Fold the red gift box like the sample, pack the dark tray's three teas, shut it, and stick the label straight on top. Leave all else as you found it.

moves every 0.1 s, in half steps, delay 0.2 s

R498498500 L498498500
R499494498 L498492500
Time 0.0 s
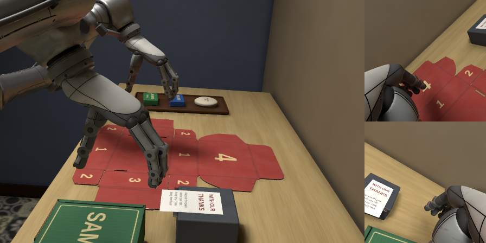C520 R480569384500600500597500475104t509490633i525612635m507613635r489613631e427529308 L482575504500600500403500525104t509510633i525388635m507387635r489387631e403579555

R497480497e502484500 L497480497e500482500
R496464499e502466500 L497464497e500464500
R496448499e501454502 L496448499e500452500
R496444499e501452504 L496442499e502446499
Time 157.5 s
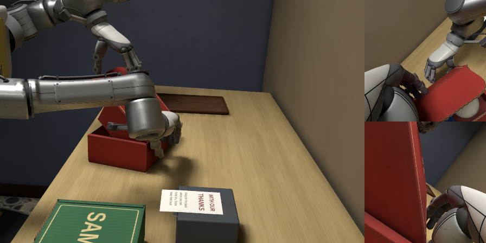C520 R494608491512590541526457587037t514524634i525577635m507578635r489578631e400560430 L457570512496600502404496528079t511497634i525402636m506401635r489401631e450511607

hold
L500500500501500504500i499500500
L511502497504498516500
L518506494505496520500
L511512497500498500500i500501500
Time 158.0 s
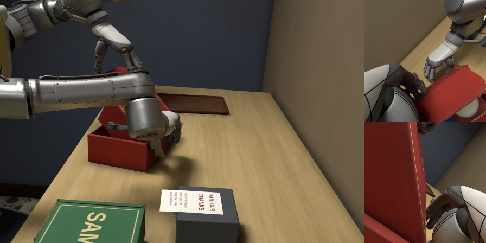C520 R494608491512590541526457587037t514524634i525577635m507578635r489578631e400560430 L457570512494600502404494528080t511497634i525401635m506401635r489401631e450512607

L500516502494500476500
L491518504489500464500m501500500
L493520504487500462500i500502500m500501500r500501500e503514495
L495524503489500462500t500494500i500505500m500502500r500505500
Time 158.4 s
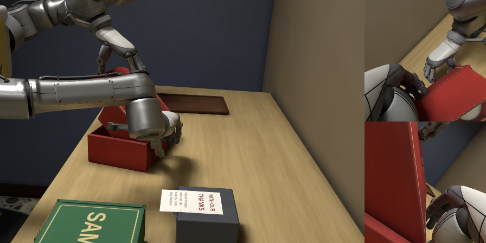C520 R494608491512590541526457587037t514524634i525577635m507578635r489578631e400560430 L460573511498600502404498527080t511497634i525401635m506401635r489401631e451513606

L500528500489500462500t500494500r500506500
L504534499489500464500t500501499i500499500m500499500r500498500
L509542498490500466500i500497500
L516546496494500476500i500497500m500499500r500495500
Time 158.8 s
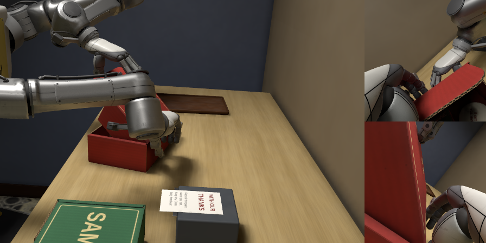C520 R494608491512590541526457587037t514524634i525577635m507578635r489578631e400560430 L461577511526596493407526526073t512492634i525404635m506403635r489406631e452517605

L522548495t500501500r500498500
L526544494501500504500e507528498
L526540496505500520500i500505502m500506501r500503500e504512509
L523530498510500534500t500499501i500509502m500510501r500507501e500500515
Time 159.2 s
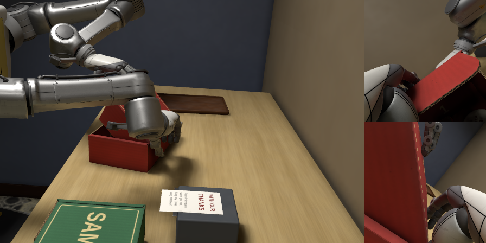C520 R494608491513590541526457587037t514524634i524577635m507578635r489578631e400560430 L464585510540591490412541525086t511498633i525395634m507395635r488396631e455525601

L517526498511500544500t500498501i499513502m500514501r501510501e499496518
Ri501501500 L513528499511498546500i499517503m500518502r501513502
L510538501511498544500t501495501i499521503m500521502r501516502
L505546503512500540500t501493501i499524503m500524502r500517503
